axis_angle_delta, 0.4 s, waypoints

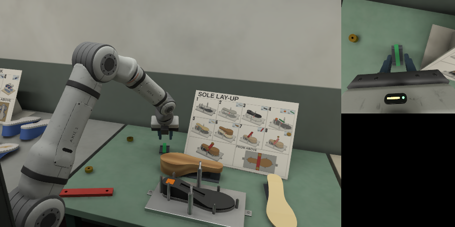R 620 -303 77, 49 -1 -87, 0 -100 2, 35. Base. Camera -472 -333 631, 93 1 -38, 2 -100 2

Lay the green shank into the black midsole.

position: 1.4 0.3 -1.2; rotation: 0.64 -0.49 0.59 1.6
